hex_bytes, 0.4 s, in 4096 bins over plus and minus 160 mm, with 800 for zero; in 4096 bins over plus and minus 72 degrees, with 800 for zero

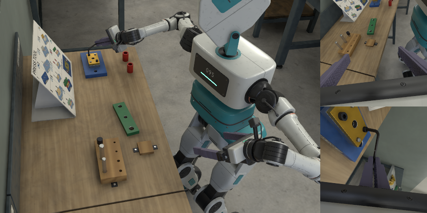R -257 1130 1707, -73 50 47, -42 -86 27, 5. L 233 940 856, -53 57 63, 80 8 60, 128. Base. Camera 1220, 4 68 74, 100 -6 0

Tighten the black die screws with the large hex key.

7F582E7E67E880D7F6FFF800800800800800800000800800800
